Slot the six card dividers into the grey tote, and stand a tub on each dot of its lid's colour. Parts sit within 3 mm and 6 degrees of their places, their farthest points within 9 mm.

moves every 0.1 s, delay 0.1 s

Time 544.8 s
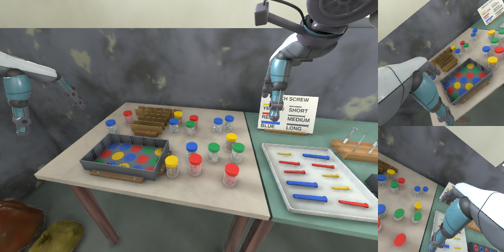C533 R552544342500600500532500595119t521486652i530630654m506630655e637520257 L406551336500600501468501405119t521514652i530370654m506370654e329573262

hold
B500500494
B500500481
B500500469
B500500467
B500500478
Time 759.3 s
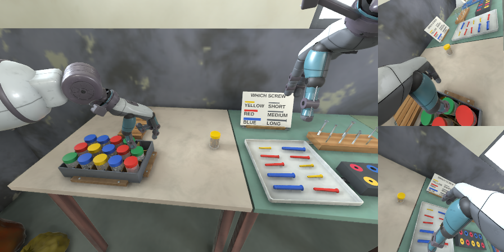C533 R564540334501600500532500595119t521486652i530630654m506630655e645522246 L458587357500600500424500435039t522483653i522402655m509445592e337536286

L550502517
L550502517
L551503517501501500500e539488540
L550503517
L550504517
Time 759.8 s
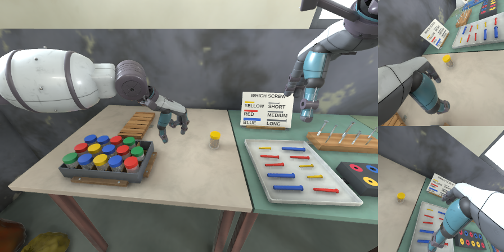C533 R564540334501600500532500595119t521486652i530630654m506630655e645522246 L485588366500600499424499436040t522483653i522402655m509445593e357527310

L550502518501500499500
L550503517e545494530
L549503517e546498528
L547503517
L539502514
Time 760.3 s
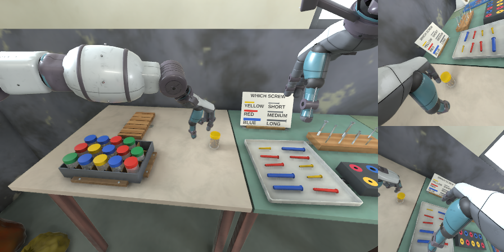C533 R564540334501600500532500595119t521486652i530630654m506630655e645522246 L511589375500600499423499436040t522483653i522401655m509445593e381523327

L529502510
L515501505
hold
hold
hold
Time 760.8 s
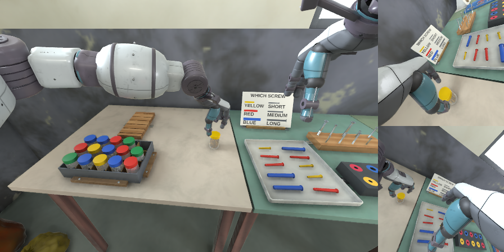C533 R564540334500600500532500595119t521486652i530630654m506630655e644522246 L525590380500600500423500436040t522483653i522401655m509445593e394521333

hold
L500500501
L500506501t500496500i500503500
L500518502t500495500i500505500
L500523502t500495500i500505500e501512503
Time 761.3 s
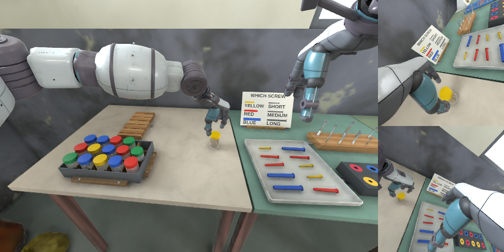C533 R564540334500600500532500595119t521486652i530630654m506630655e645522246 L524591380500600500423500436039t522483653i522402655m509445593e394521333

L500517502t499496500i500505500
L500508501t500496500i501505500
Lt500496500i501505500
Lt500496500i500505500
L500500500t500496500i500505500
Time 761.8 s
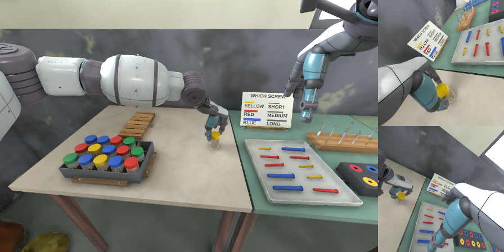C533 R564541334500600500532500595119t521486652i530630654m506630655e645522246 L525598381500600500423500436028t521476653i522410655m509445593e394525334

Lt500500499i500505500
Lt500496499
Lt501488498i502511498m500500497
Lt501481497i502516496m500501496
L500495500t502480496i503517495m500501496
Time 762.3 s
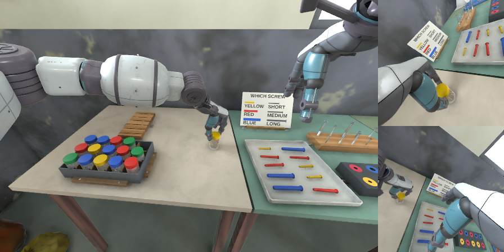C533 R564541334500600500532500595119t521486652i530630654m506630655e645522246 L525598381500600500423500436024t521474653i523414655m509445591e394525334

L500485500t502479496i503519495m500500496
L495475499m500500496
L486470497m500500496e486491492
L472474495m500500496
L459482493
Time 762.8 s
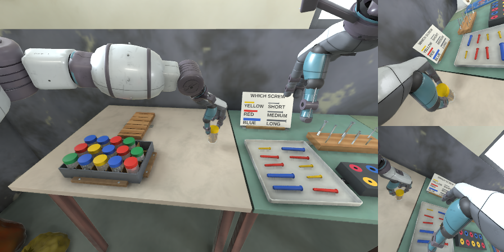C533 R564541334500600500532500595119t521486652i530630654m506630655e644522246 L520588380500600500423500436022t522473653i523414655m509446585e391522332

L451488492m500500496
L449492491e456506474
L449492491e456510472
L449493491m500499498
L449492491
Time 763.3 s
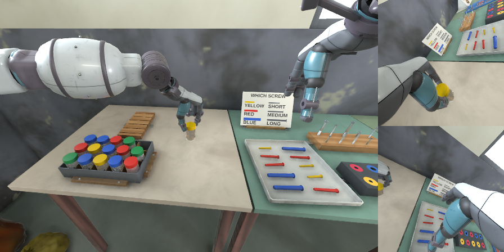C533 R564540334500600500532500595119t521486652i530630654m506630655e645522246 L495582375501600501423501436022t522473653i523414655m509446580e369523319

L449492491
L449492491
L449492492
L449493492e467517464
L449493491
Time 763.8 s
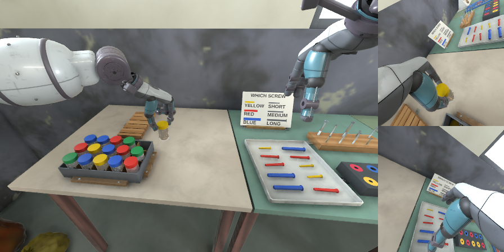C533 R564540334500600500532500595119t521486652i530630654m506630655e645522246 L468579371501600501423501436023t522473653i523414655m509445579e348528301

L454495492
L465496494
L478498497
L491499499
hold
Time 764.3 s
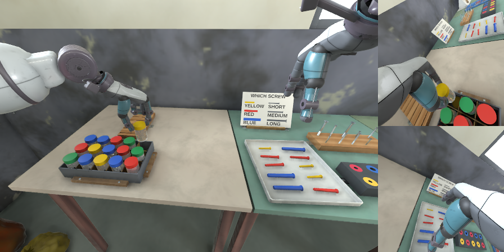C533 R564540334500600500532500595119t521486652i530630654m506630655e645522246 L449577367501600500423501436023t522473653i523414655m509445579e336535285

hold
L500499500
L500504500
L500514501
L500525502
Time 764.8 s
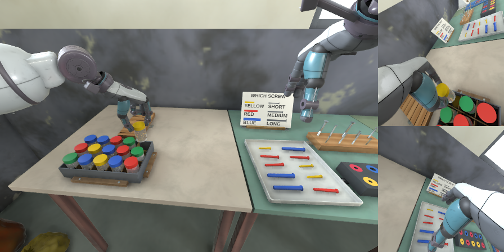C533 R564540334500600500532500595119t521486652i530630654m506630655e645522246 L449579367500600500423500436023t522473653i523414655m509445579e336535285

L500531501
L500532500
L499529499
L500522499
L500514499
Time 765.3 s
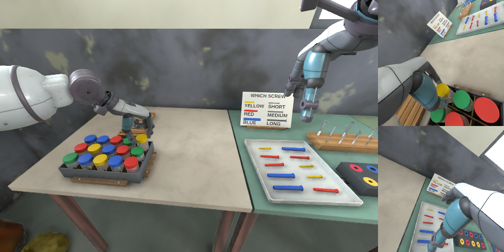C533 R564540334500600500532500595119t521486652i530630654m506630655e645522246 L449594368500600500423500436023t522473653i523414655m509445579e336538285

L500507500
L500504500
hold
hold
hold
L500501500t501490498i501510498
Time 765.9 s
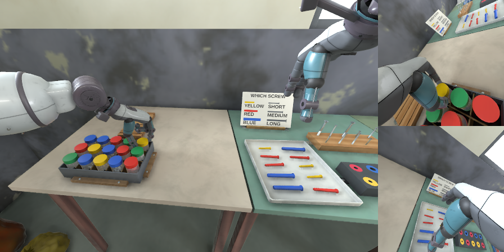C533 R564540334500600500532500595119t521486652i530630654m506630655e645522246 L449597368500600500423500436023t522473653i523414655m509445579e336538285

L500502500500499500500t499500500i500501500
Lt500501500i500499500
hold
Lt500501500i500499500
hold
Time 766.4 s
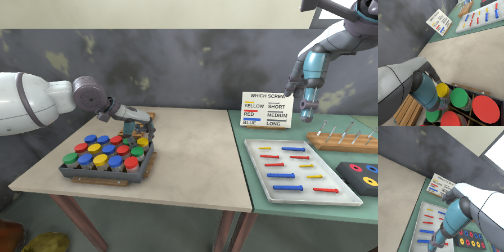C533 R564540334500600500532500595119t521486652i530630654m506630655e645522246 L449598368500600500424500435026t521475653i523412655m509445579e336538285

Lt500505500i499495500m500500501
L500498500t500507500i499490500m500501507
L500487500t500508500i499490500m500500507
L499474499t500504500m500500507
L499461492i500498500m500500507
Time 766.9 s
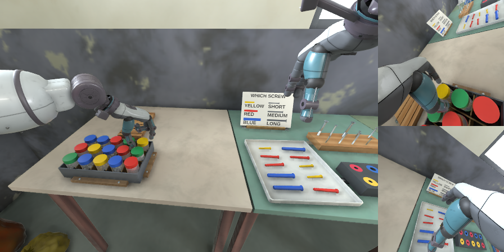C533 R564540334500600500532500595119t521486652i530630654m506630655e645522246 L449594368500600500424500435038t521482653i522402655m509445585e336538285

L499453483m500501506
L498450476500501500500m500500504
L497453473
L497462476m500500501
L498473482
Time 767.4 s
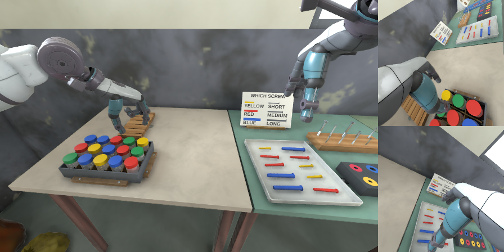C533 R564540334500600500532500595119t521486652i530630654m506630655e645522246 L448570357501600501423501436039t521483653i522401655m509446592e333536280

L500486491
hold
L500500500
hold
hold
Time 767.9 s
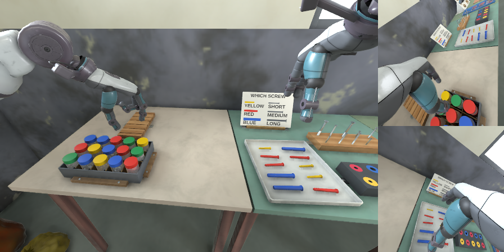C533 R564540334500600500532500595119t521486652i530630654m506630655e645522246 L447565354500600500423500436039t521483653i522401655m509446593e332536278

hold
hold
hold
hold
hold
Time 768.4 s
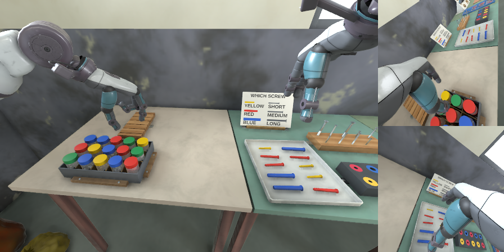C533 R564540334500600500532500595119t521486652i530630654m506630655e645522246 L447565354500600500423500436039t521483653i522401655m509446593e332536278

hold
hold
hold
hold
hold
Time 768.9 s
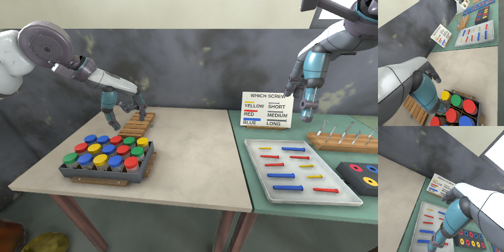C533 R564540334500600500532500595119t521486652i530630654m506630655e645522246 L447565354500600500423500436039t521483653i522401655m509446593e332536278

done
